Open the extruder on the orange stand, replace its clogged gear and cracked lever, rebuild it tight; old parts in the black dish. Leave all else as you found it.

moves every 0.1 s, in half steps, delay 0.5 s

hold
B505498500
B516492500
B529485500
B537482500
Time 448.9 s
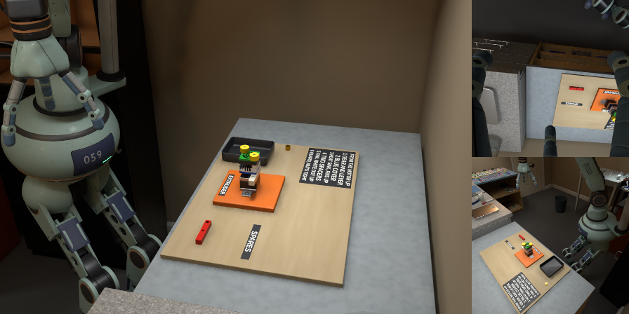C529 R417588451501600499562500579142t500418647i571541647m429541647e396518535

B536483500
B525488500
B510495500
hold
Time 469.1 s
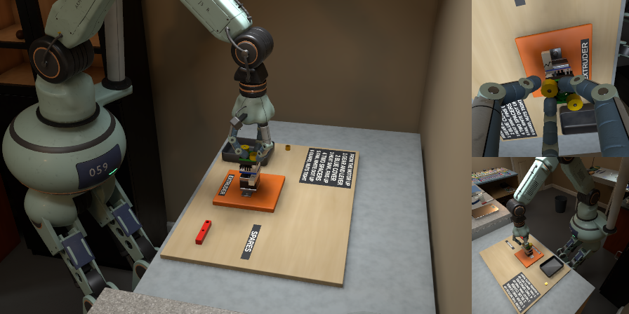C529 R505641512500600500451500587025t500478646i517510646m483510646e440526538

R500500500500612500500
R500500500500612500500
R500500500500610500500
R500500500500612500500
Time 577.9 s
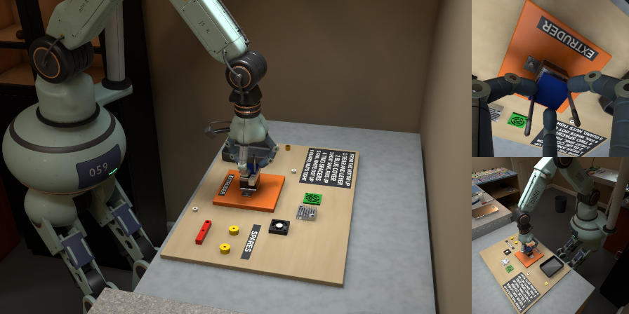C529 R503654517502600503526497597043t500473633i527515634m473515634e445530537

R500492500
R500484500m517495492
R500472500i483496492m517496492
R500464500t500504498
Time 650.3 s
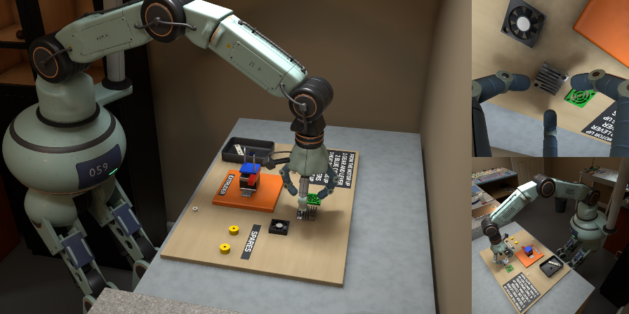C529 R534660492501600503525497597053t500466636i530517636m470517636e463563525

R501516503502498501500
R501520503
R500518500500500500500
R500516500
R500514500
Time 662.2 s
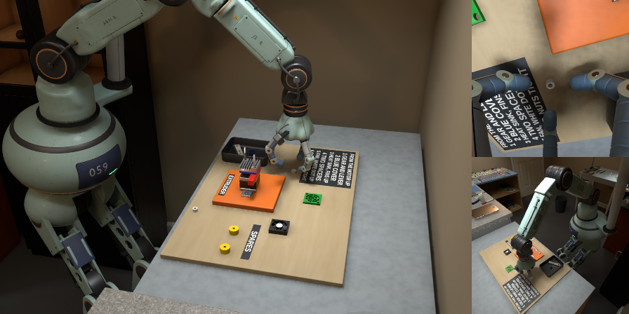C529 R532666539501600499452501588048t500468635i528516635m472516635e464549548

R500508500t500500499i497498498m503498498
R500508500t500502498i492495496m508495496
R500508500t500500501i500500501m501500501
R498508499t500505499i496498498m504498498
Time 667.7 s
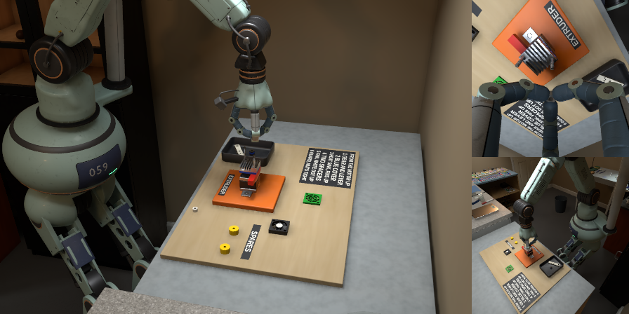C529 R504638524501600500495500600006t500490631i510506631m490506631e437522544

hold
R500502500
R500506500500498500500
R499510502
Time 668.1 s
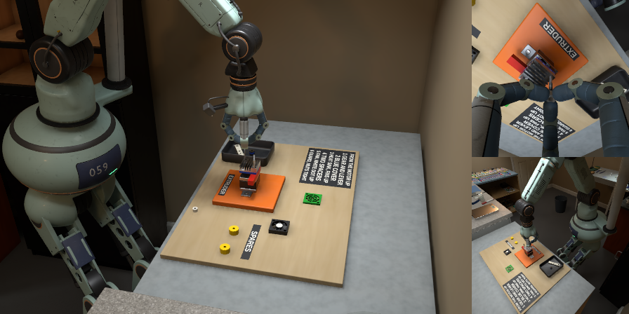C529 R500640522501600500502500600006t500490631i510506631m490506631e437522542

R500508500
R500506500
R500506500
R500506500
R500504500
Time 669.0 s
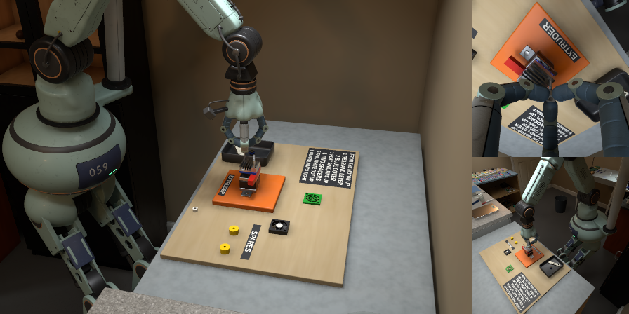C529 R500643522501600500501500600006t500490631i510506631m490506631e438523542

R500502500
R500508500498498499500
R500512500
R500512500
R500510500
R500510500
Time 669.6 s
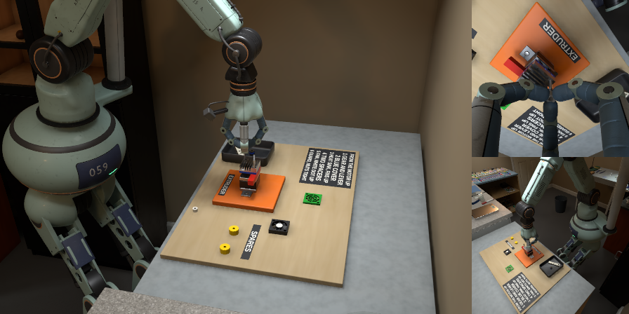C529 R500643522501600500501500600006t500490632i510506631m490506631e438523542

R500512500
R500512500
R500510500
R499510502i486493490
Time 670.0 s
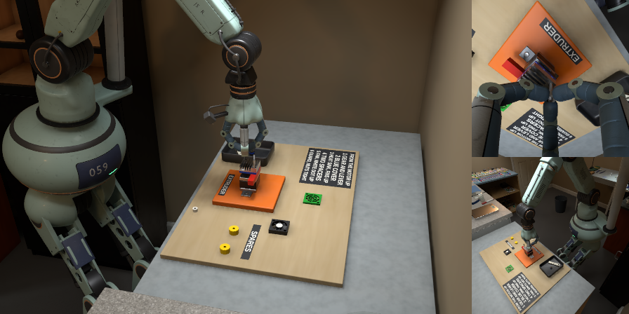C529 R500646522501600499500501600006t500490631i510506631m490506631e439524542

R500512500
R500512500
R500510500
R500508500
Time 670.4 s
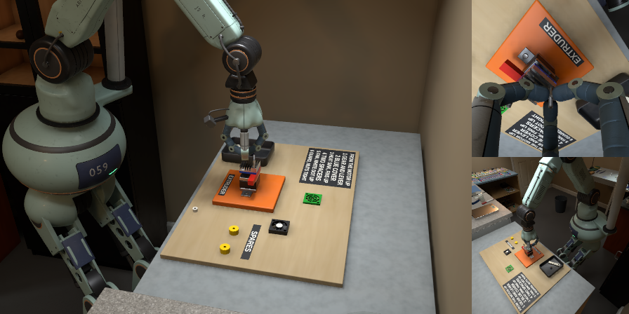C529 R500648522501600499500501600006t500490632i510506631m490506631e440525541

hold
hold
R500502500t500505497i493496495m507496495
R500500500t500500499i499500500m501500500
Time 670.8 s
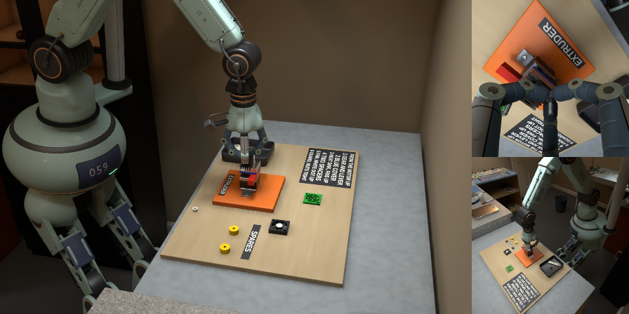C529 R500651522501600499500501600006t500490632i510506631m490506631e442526541

Rt500498500i502501500m498501500
R500498500t500496500i504502500m496502500
R500488500t500493500i505503500m494503500
R500472500t500493501i505503501
R500456500t500496501m498501501
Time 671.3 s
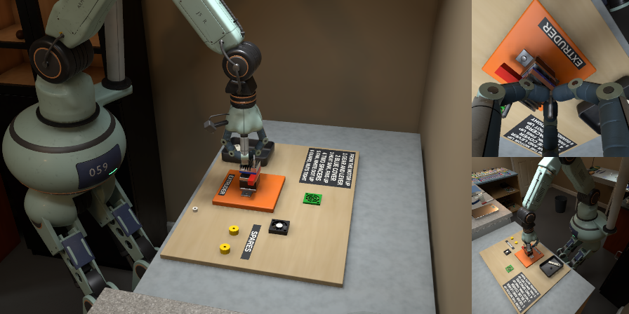C529 R500651522501600499500501600007t500490631i510506631m490506631e442526541

R498446499
R493450496500504500500
R486460489500508500500
R468476472502514501500
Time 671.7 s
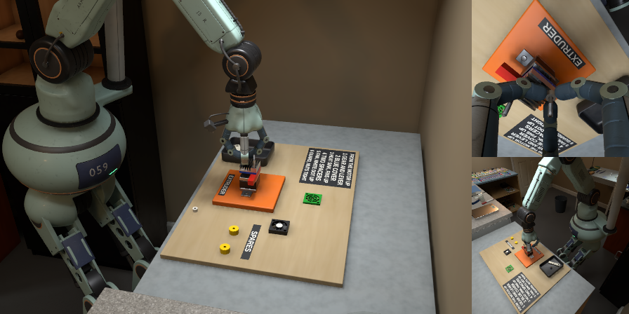C529 R500650522501600499500501600015t500485631i513508632m486508631e441526541

R448492458502520501500
R436510448500524500500
R429526443500528500500
R433540448500528500500
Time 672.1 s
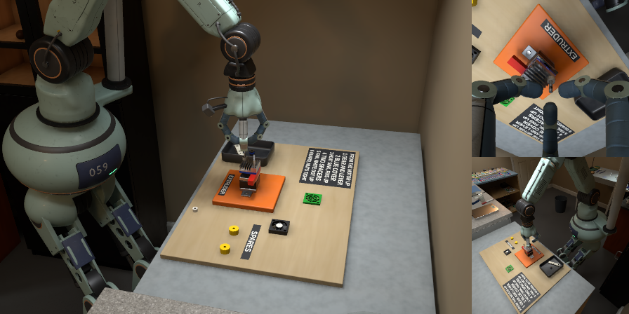C529 R500641521501600499500501600022t500481632i517510633m484509632e436521543

R437554450500528500500
R447566457500526500500
R456572465499524502500
R468572475499518502500
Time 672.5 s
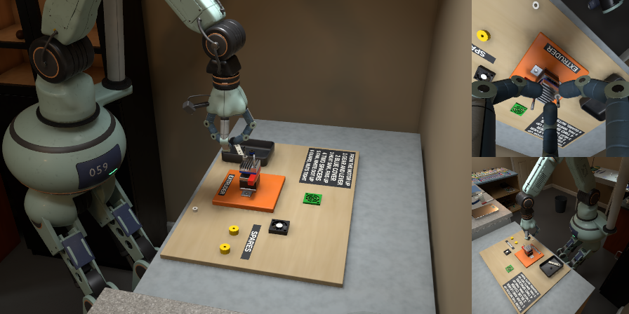C529 R489637513501600500516500599022t500481632i517510633m484509632e429517541

R479568484500514500500
R491554492498510499500
R497536498
R497518501500502500500
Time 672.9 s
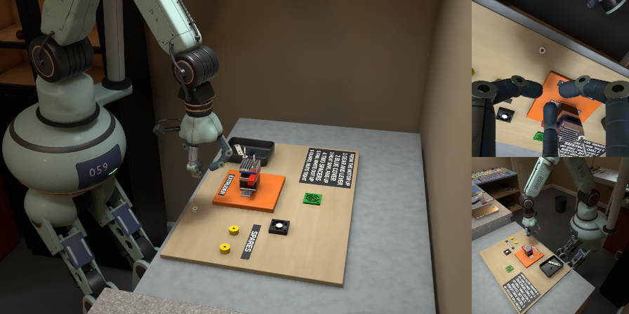C529 R477647503502600500534499594022t500481632i517510633m484509632e429520534

hold
R500500500
hold
hold
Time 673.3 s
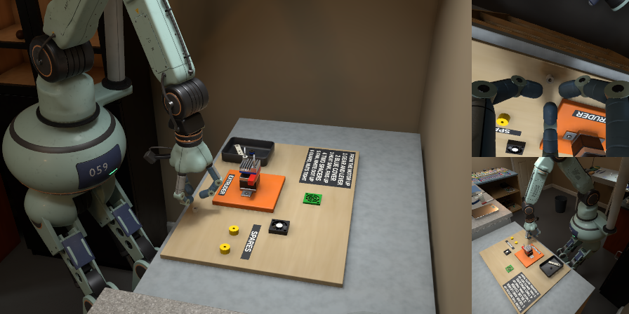C529 R470663498501600500547500589022t500481632i517510633m484509632e434527526

R502508501499500502500
R502516501
R502520501
R500518500
R500516500
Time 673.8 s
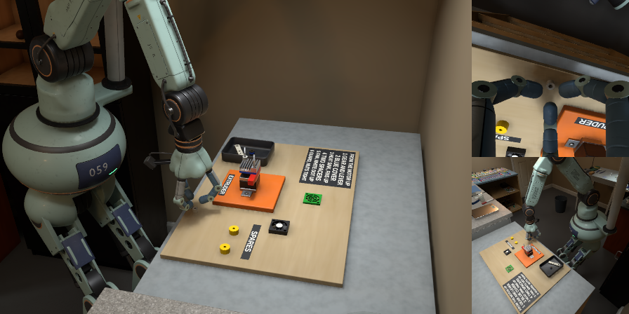C529 R470666498501600500547499588022t500481632i517510633m484509632e435528525

R500514500
R500508500
hold
hold
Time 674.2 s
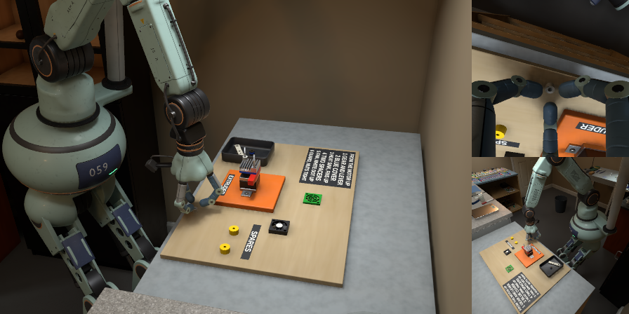C529 R470669498501600499547500588022t500481632i517510633m484509632e437530524

R500502500t500506500i496497500m504498500
hold
R500502500t500505500i496497500m504498500
Rt500504500i496498500m504497500
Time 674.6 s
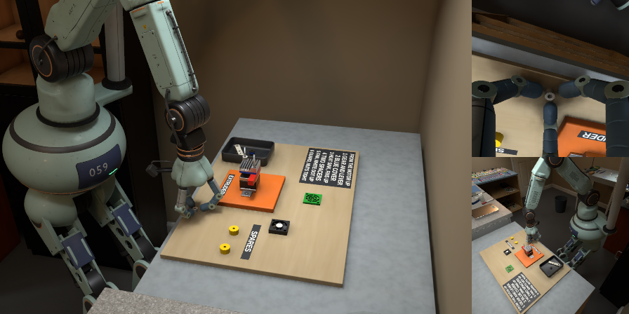C529 R470671498501600499547500588022t500481632i517510633m484509632e438532523

Rt500504500i496498500m504498500
Rt500504500i496498500m504498500
Rt500501498i496498497m503498497
Rt500505494i491495492m509495492
Rt500510491i486492487m514492487
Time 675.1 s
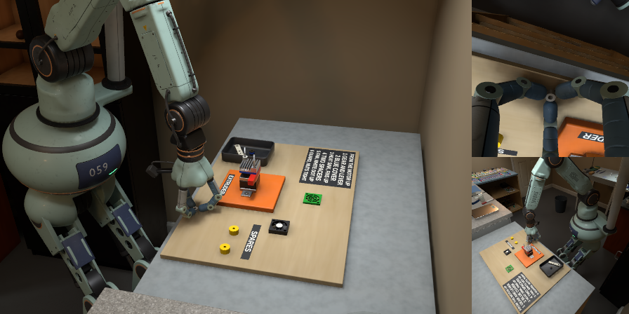C529 R470672498501600499547500588014t500486633i514508633m487508633e438532523

R500498500i486492488m514492488
R500492500i486492489m514492489
R500484500
R500476500
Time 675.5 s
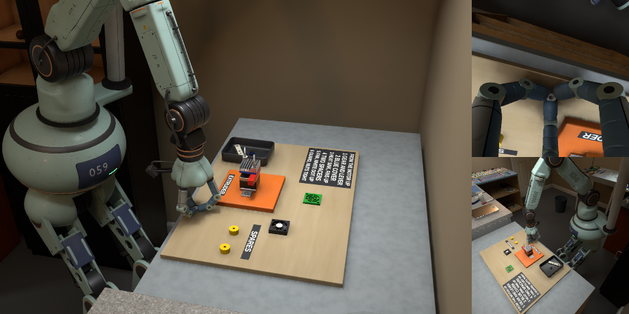C529 R470672498501600499547500588008t500489633i511506633m489506633e438532523

R500474500
R500484500
R500494500
hold
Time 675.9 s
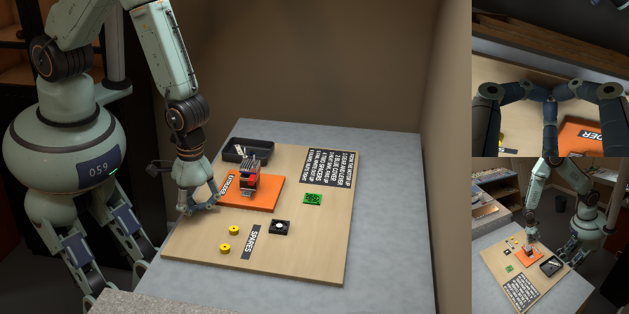C529 R470671498501600499547500588007t500490631i510506631m490506631e438532523

hold
R502486501500498500500
R503468502500496500500
R513450506500492500500
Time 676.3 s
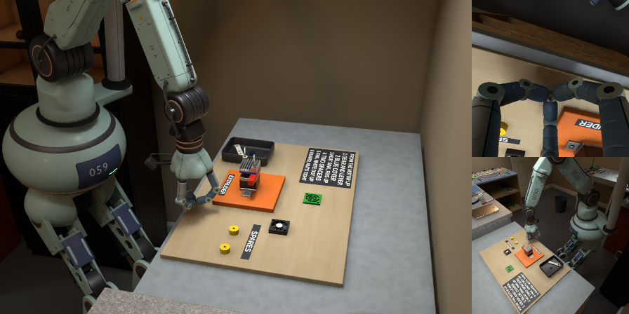C529 R470667498501600499547500588007t500490631i510506631m490506631e436529525

R524438511500486500500
R540430516500480500500
R555426521500476500500
R565434525500474500500
R573440530500472500500
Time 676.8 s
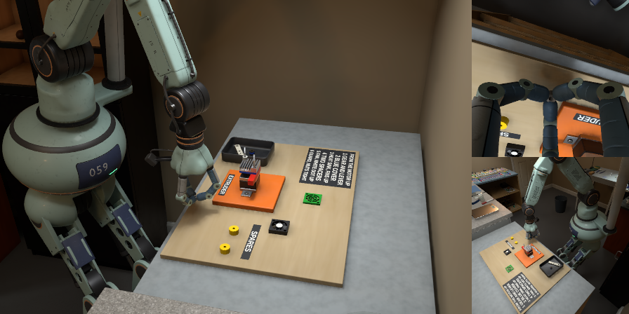C529 R471663498501600499546500589007t500490631i510506631m490506631e434526527

R581452532500472500500
R581464532500472500500
R573484530502476501500
R561504524502482501500
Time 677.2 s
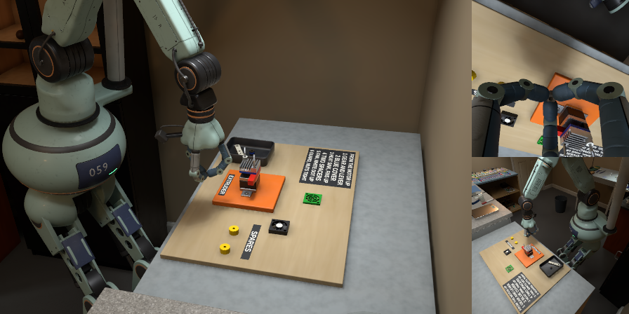C529 R479648502501600499533501594007t500490631i510506631m490506631e430520534

R538520515501486498500
R517524506501492498500
R506516502
hold
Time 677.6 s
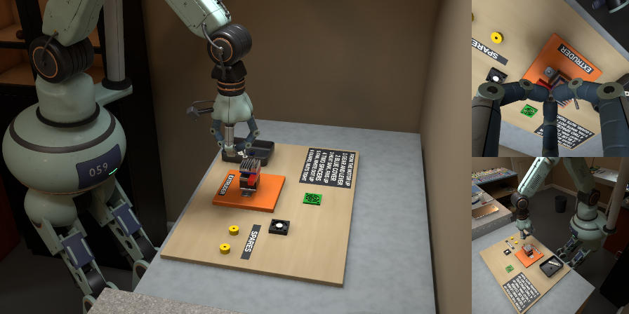C529 R496637508501600499512501599007t500490631i510506631m490506631e433521538

hold
hold
R498502499498498499500
R498508499
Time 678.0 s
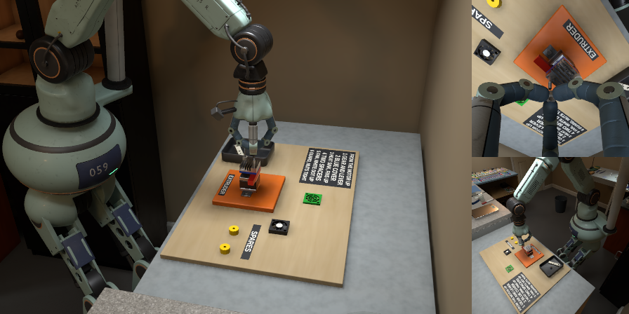C529 R505639512500600500501500600007t500490631i510506631m490506631e440525538

R498508499
R500508500
R500506500
R500506500
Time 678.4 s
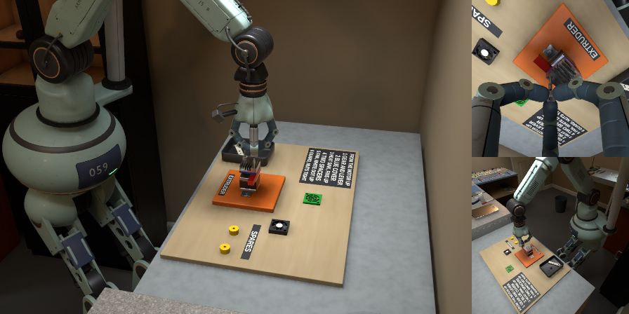C529 R506640512501600500501500600007t500490631i510506631m490506631e440526538

hold
R500504500
hold
hold
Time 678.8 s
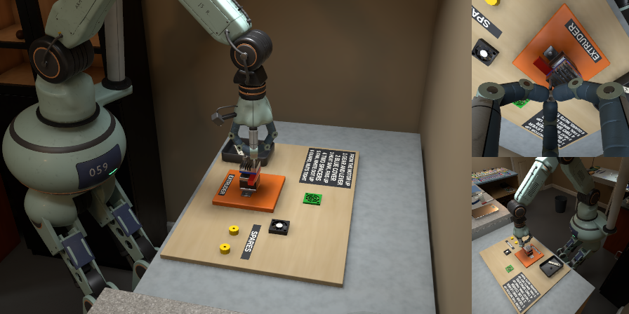C529 R505642512501600499500501600007t500490631i510506631m490506631e441526538

hold
hold
R500504500
R500510500502502501500
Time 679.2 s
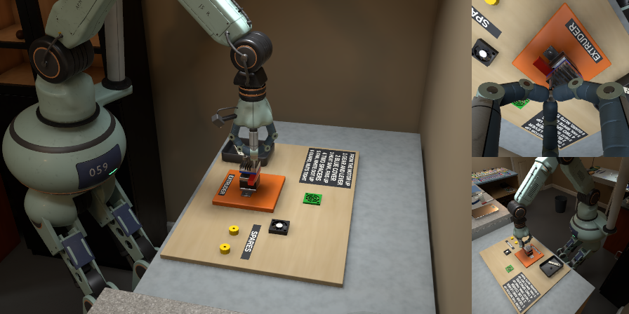C529 R505643512501600499500501600006t500490631i510506631m490506631e441527538

R500512500
R500512500
R500510500
R500510500
R500512500
R500512500
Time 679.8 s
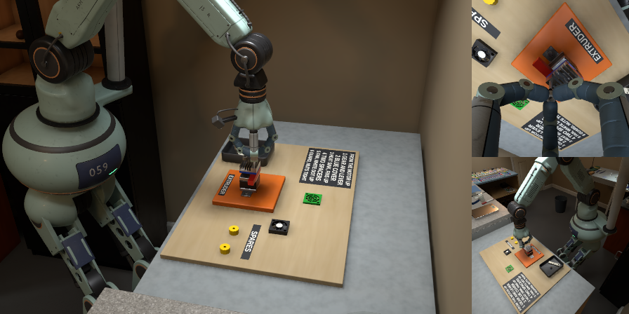C529 R505644512501600499501501600006t500490631i510506631m490506631e442527538

R500510500
R500512500
R500512500
R500510500
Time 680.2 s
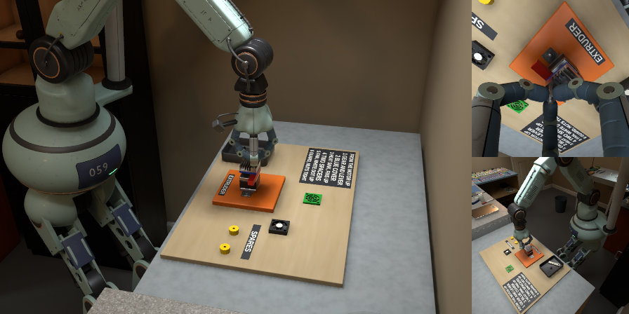C529 R505647512501600500501500600006t500490631i510506631m490506631e443528537

R500508500
R500506500
hold
hold
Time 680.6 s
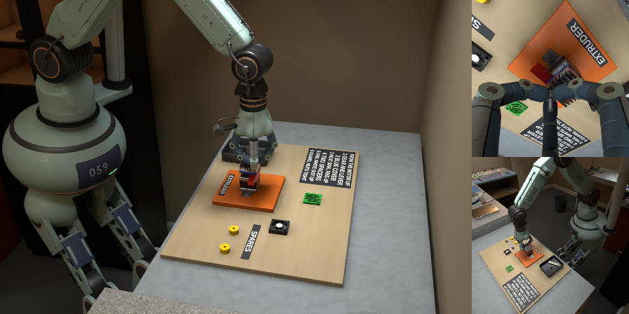C529 R505649512501600500501500600006t500490631i510506631m490506631e444530537

Rt500507496i490493492m511493492
R500500500t500502499i496497498m504497498
Rt500499500i501500500m499500500
R500496500t500497500i503502500m497502500
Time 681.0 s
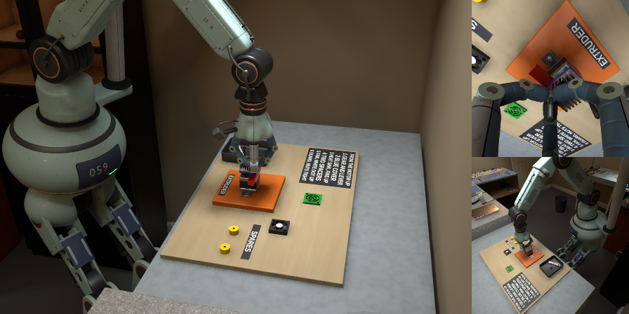C529 R505651512501600500501500600006t500490631i510506631m490506631e445531536

R500486500t500495500i504503500m496503500
R500470500t500482500i515509500m485509500
R500454500t500479504i518511504m482511504
R501448498i514508504m486508504
R506456487501502498500
R512474470501506498500t500498501
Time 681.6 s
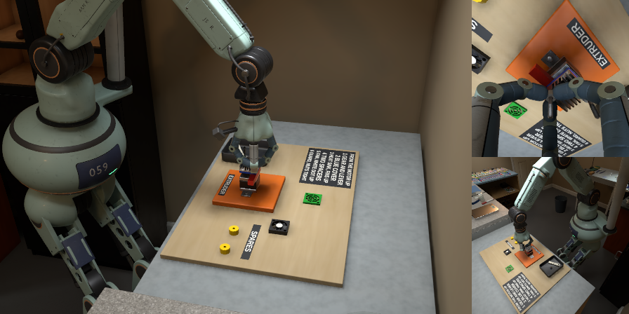C529 R505651512501600500501500600010t500487632i512506632m488506632e445530536

R520498449502510501500i501501501
R529518431502512501500
R532536423503514499500
R531546420503516499500
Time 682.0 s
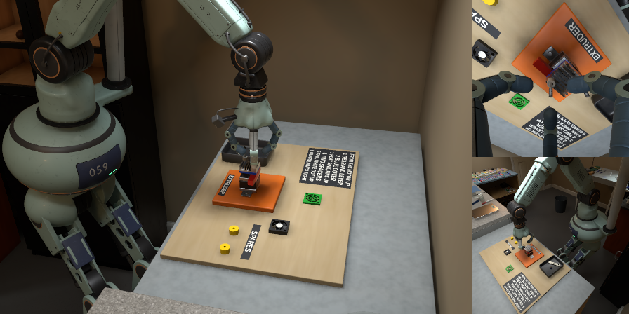C529 R505642512501600500501500600049t500467635i528516635m472516635e441526538

R529556424501516498500
R527564432501514498500
R520566446500512500500
R516566460500510500500
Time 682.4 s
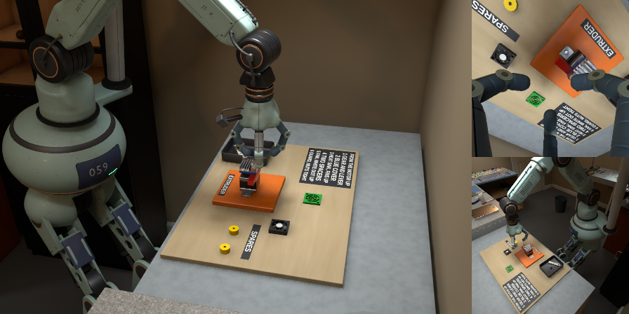C529 R510640501501600501508499600053t500465636i530517636m470517636e443531533

R509554478499506497500
R503536492499504497500
R500518500
hold
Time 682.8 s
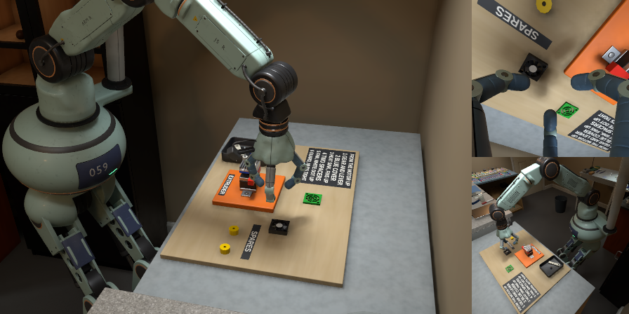C529 R516652485501600503519497598054t500465636i530518636m470517636e451546523

R500500500
hold
R500502500
R500508500499500502500
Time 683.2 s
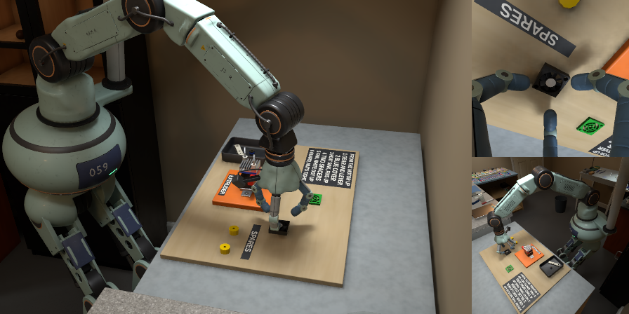C529 R518664479502600504525496597054t500465636i530518636m470517636e455556518

R499516502
R499518502
R500518500
R500516500
R500514500
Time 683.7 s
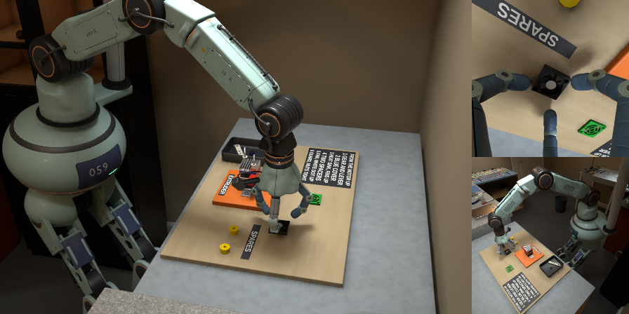C529 R518665479502600503525496597054t500465636i530518636m470517636e455556518

R500508500
hold
hold
R500504500t500504498i495497496m505497497
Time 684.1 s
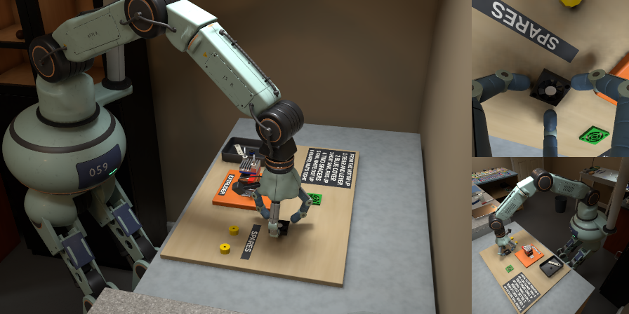C529 R518668479502600503525497597054t500465636i530518636m470517636e456559518

R500506500t500513497i489494497m510494497
R500504500i490494497
Rt500507498i502501500m498502500
Rt500495500i498500498m507498496
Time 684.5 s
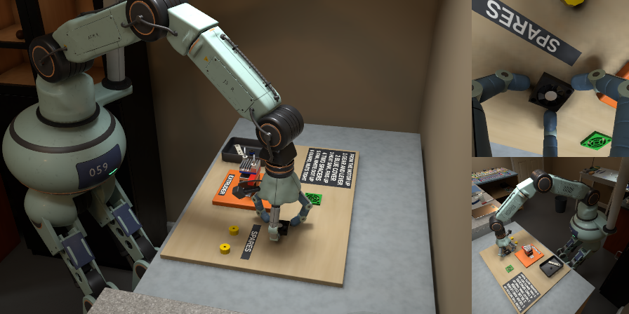C529 R518670479501600503525497597054t500465636i530518636m470517636e457560517

Rt500500499i491495495m514493492
Rt500505497i483491491m519489488
Rt500509496m518491489
Rm518494490
